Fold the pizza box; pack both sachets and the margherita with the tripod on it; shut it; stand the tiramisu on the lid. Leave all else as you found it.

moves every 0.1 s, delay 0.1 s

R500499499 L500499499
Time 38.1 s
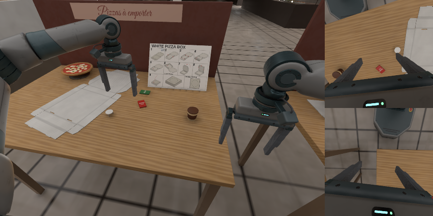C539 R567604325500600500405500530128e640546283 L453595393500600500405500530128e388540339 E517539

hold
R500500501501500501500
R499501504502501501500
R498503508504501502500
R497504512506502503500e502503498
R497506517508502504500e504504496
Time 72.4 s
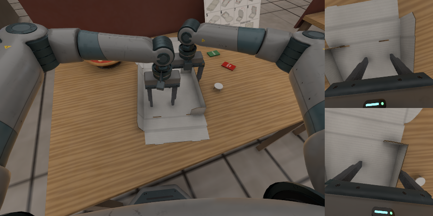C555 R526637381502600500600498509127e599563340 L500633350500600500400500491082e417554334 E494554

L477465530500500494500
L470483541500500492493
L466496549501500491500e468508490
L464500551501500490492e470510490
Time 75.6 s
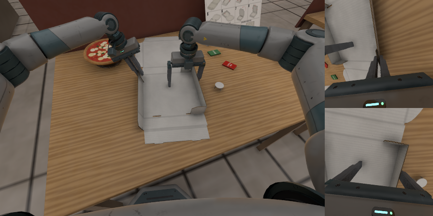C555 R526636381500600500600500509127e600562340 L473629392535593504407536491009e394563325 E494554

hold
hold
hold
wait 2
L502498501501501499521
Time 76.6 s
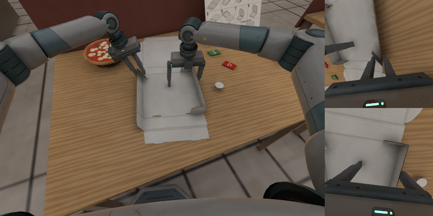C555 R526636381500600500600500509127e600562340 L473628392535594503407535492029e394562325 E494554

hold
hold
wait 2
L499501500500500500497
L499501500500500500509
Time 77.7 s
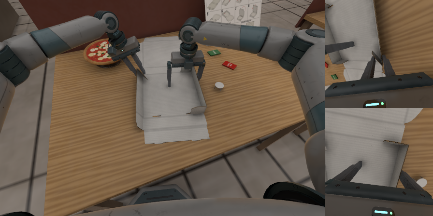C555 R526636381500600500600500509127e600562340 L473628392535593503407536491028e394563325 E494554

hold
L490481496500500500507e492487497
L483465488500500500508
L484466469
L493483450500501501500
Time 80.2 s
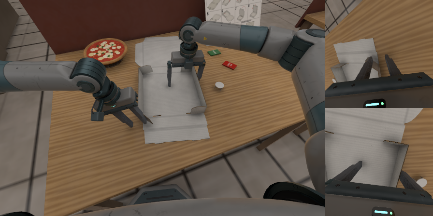C555 R526635381501600500600499509127e600562340 L478629323534594503406534492048e371563310 E494554

L499499529
L495501527
L493502524
L494501521
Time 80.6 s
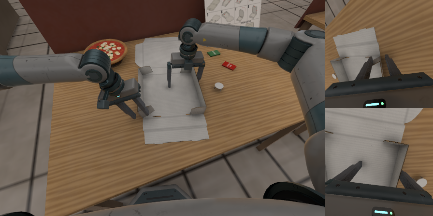C555 R526637381501600500600499509127e600562340 L478630333534594503406534492048e373563312 E494554

L496500513
L498500506500500500460
hold
hold
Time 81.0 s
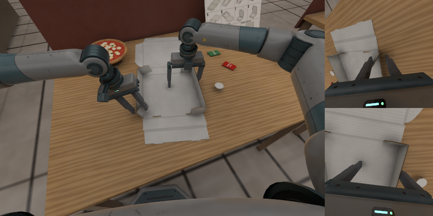C555 R526636381501600500600499509127e600562340 L477630338534594503406534492036e373563311 E494554

hold
hold
hold
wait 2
L499500500500500501520
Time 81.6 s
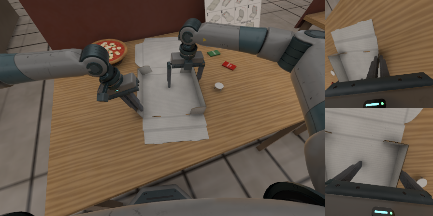C555 R526636381500600500600500509127e599562340 L477630338535594503407535492008e372563311 E494554

L499499500
L498495499500500501521
L494479495501503501500
L491465490502507502513
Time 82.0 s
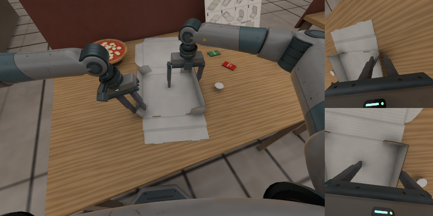C555 R526636381500600500600500509127e600562340 L476629338534594503406534493037e373562311 E494554

L498468486503516504500
L510481485504524506513
L519493485505529507500e530485523
L523497486506531508512
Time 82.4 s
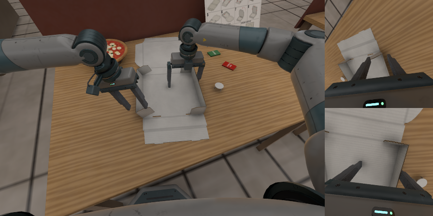C555 R526636381500600501600499509127e600562340 L477619333529596500405529515064e374555313 E494554

L523498486506531508500
L523498486505531508513
L522498486505531508500
L523498486506531507513
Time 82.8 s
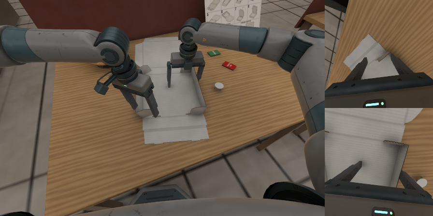C555 R526636381500600500600500509127e599562340 L485618328519598498416517552089e387550322 E494554

L523499487506531507500
L523498487506531508512
L522498488506531508500
L522499487506531508512
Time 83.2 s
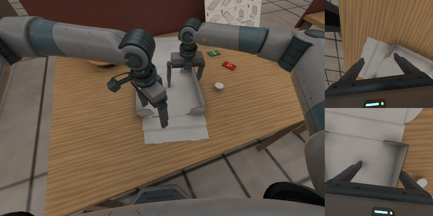C555 R526636381500600500600500509127e599562340 L494617323508600500443505582114e402547329 E494554

L522506488506530507500
L521516489505528507500e544500510
L515533492504520505500e533514507
L508546495502511502500e519526505
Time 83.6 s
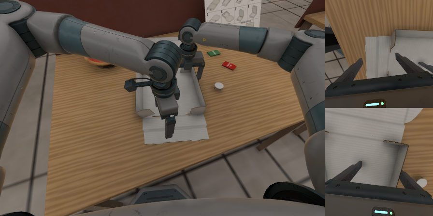C555 R525636381500600500600500509128e599562340 L502621319499600506477495597126e418544334 E494554

L502545498e507530501
L499533500500501499500e500523500
L499518500e501515499
hold
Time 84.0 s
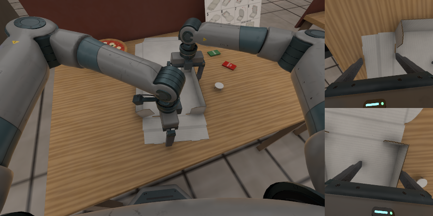C555 R526636381500600500600500509127e599562340 L503635319499600507483493598126e424552335 E494554

hold
hold
L499502500
hold
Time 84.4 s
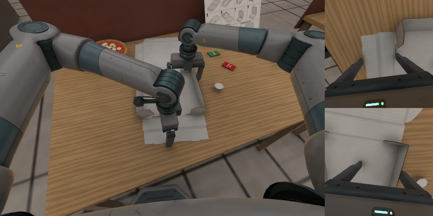C555 R526637381500600501600500509128e599563340 L503637319499600506483494598125e423555335 E494554

L499501503
L499501506
L499501509
L499500509
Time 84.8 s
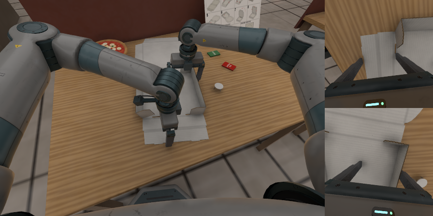C555 R526637381500600501600500509128e599563340 L503637319499600505483495598126e423555335 E494554

L498500507
L498500505502499499500
L498500505503500493500
L498500504505500485500
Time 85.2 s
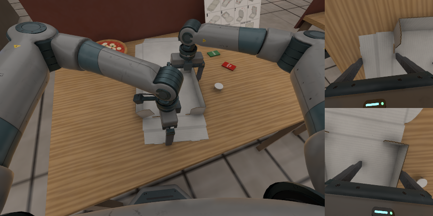C555 R525637382500600501600500509128e599563340 L503637321500600505483495598127e422555335 E494554

L498499504506500480500
L498499504506500479500
L498499504505501481500
L498499504505501484500
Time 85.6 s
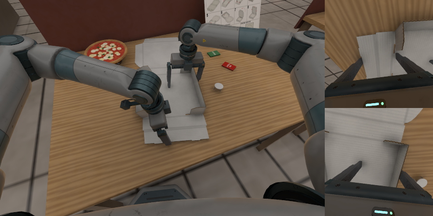C555 R526637382500600501600500509127e599563341 L503636321524597509483495598127e407561331 E494554

L500499505504503489500
L502500505503506495500
L503500505503508499500
L504499505502509501500
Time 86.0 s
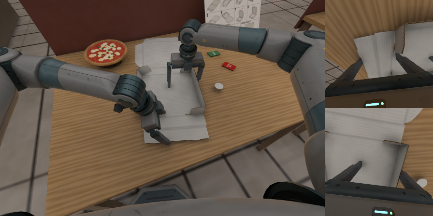C555 R526637382500600501600500509128e599563341 L504636321537592509488495599127e396566326 E494554

R503511498 L503495506502505502500
L501489507502501505500
L499483510502498508500
L499479512501498511500
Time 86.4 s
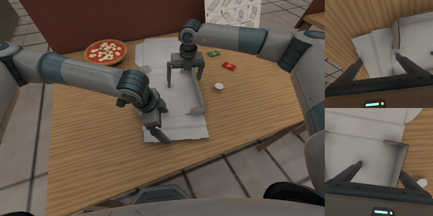C555 R526637382500600501600500509128e600563340 L505634322534594507494495600127e398563327 E494554

L499479515501498514500
L499481516502498515500
L495488517510496517500
L491495518518494517500e545468510
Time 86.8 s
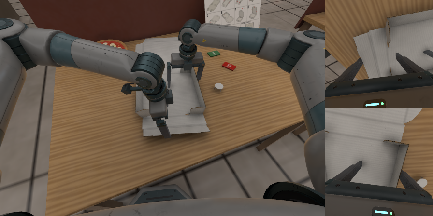C555 R526637382500600501600499509128e599563341 L504627325517598507494494600128e408552332 E494554

L488503519523494515500
L486507520522496511500
L487509519518498507500
L488509517514499504500
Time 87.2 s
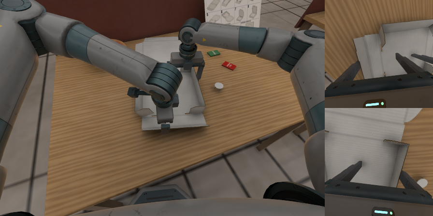C555 R525636382500600501600500508128e599562340 L501628330499595530492470595126e422543335 E494554

L490506515509500502500
L493501513506500500500
L494494511503498499500
L494489508502495498500
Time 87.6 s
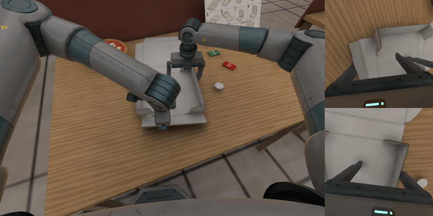C555 R525637382500600501600500508128e599562340 L498630335497592540492460591126e424543335 E494554

L491486506501488495500
L487487505501481492500
L484489503501475489500
L483491502501471487500
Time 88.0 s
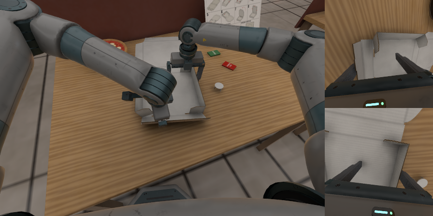C555 R525637382500600501600500508128e599562340 L495625337496591540474460588126e420542334 E494554

L483493501501469487500
L484494500502469487500e480510496
L485497497502468486500e482511496
L487499496502467485500e483517496
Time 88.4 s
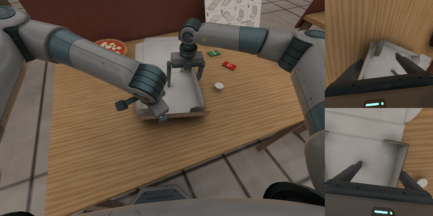C555 R525637382500600501600500508128e600562340 L489623336497592540438467571126e413546333 E494554

L489502494501467484500e482523495
L491505493501469481500e477527492
L494509494500473476500
L496512496500478471500
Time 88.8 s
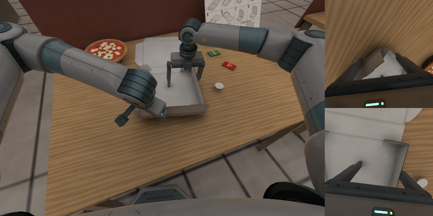C555 R525637382500600501600500508128e599562340 L486625334501592540410483541126e406553331 E494554

L498511498500486475500
L500507501500493483500
L504503502500498491500
L506500502500500495490
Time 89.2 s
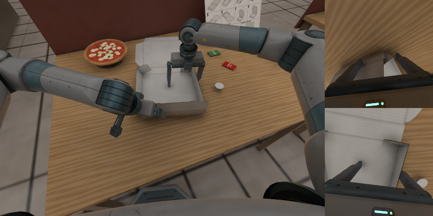C555 R526637382500600501600500508128e600562340 L486629333520589541404509527125e391566323 E494554

L508499500500499496500
L508499500500498497487
L508499500501499496500
L508499501501500497490
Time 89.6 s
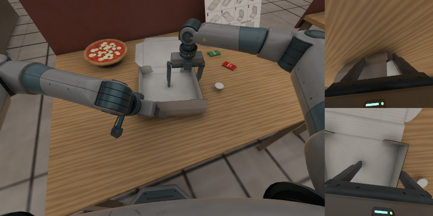C555 R526637382500600501600500508128e600562340 L488629332523588541405513527104e390568322 E494554

hold
L504498501500500498500
L503491502501501495500
L502484503502502492500
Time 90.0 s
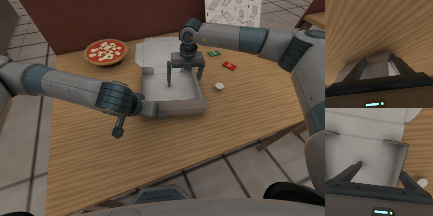C555 R526636382500600501600500508128e600562340 L489629332525588541405515527095e390569322 E494554

L501481505499503490500
L501483506494502489500
L501490510491500491500
L501496514489499493500
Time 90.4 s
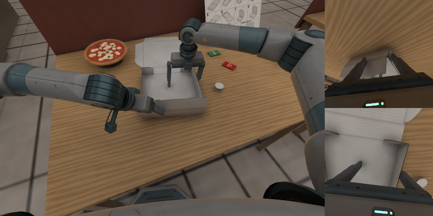C555 R526636382500600501600500508128e600562340 L489624333535586538408524529095e382568317 E494554

L502502513488497495500e490495495
L502506511486496496500
L502508507485496498500
L502510505485496501496
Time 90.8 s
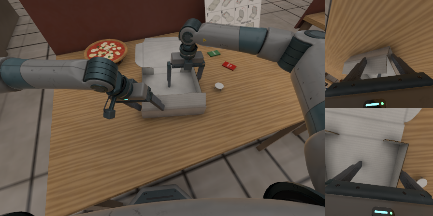C555 R526637382501600501600499508128e600562341 L489624337539589523409535521095e378566316 E494554

L502510503486495506500
L502511501487495509500
L502511498489496509500
L502511496491498507500
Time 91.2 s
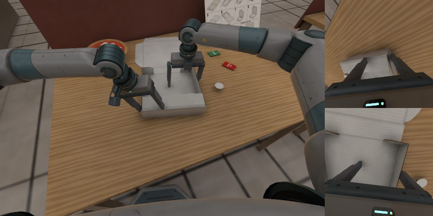C555 R526637382501600501600499508128e600562340 L489626337532594510406531511091e383563319 E494554

L502511496
hold
hold
hold
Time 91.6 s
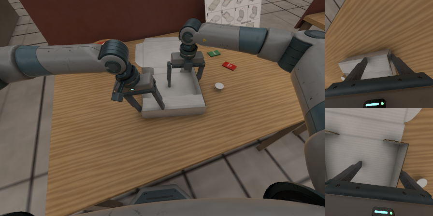C555 R526637382500600501600499508127e600562340 L489626337531595505405530508090e385562321 E494554

R502511499 L501511498 B499500500
R502511501 L501510501 B496500500
R502511505 L501510505 B493500500
R502511508 L501510508 B490500500
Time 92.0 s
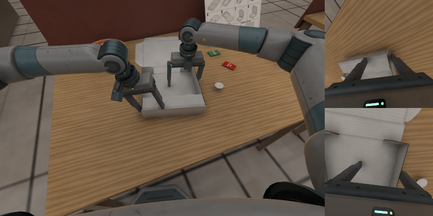C555 R526637383500600501600499508127e600562341 L489626338531595505405531508090e385562320 E494554

R502511509 L501510509 B488500500
R502511509 L501510509 B488500500
R502511507 L501510508 B490500500
R502511504 L501510507 B493500500
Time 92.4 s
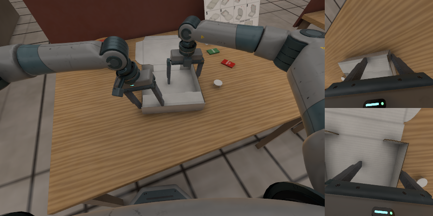C555 R526636388501600501600499508128e597562342 L489626342531595505405530508091e386562321 E494554

R502511501
L501510501499500504500
hold
hold
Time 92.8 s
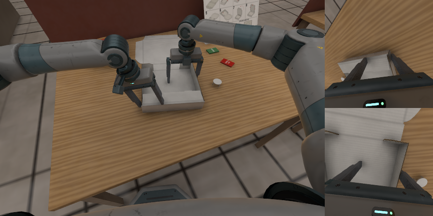C555 R525637389501600501600499508128e596562342 L489626344531595505405530508091e386562321 E494554

hold
R502491502500499498500 L502504501500500502500
R503479503499499496500 L503508501499500504500
R504458502500500495500 L503509500
